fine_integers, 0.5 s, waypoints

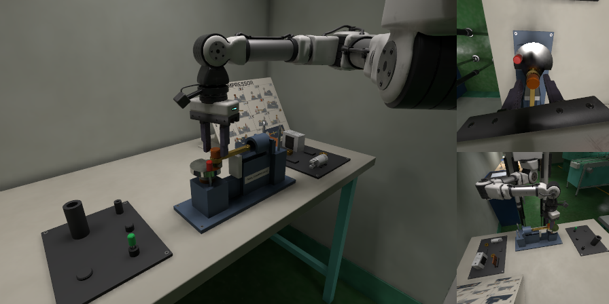R 606 97 159, 1 -1 -100, 94 33 1, 42. Base. Camera 123 402 382, 75 -54 -38, -59 -81 -2
60584,9675,15852,18070,25551,12,4205,0,0,0

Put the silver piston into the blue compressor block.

60461,7608,20467,18140,25679,-24,4205,-61,30,1
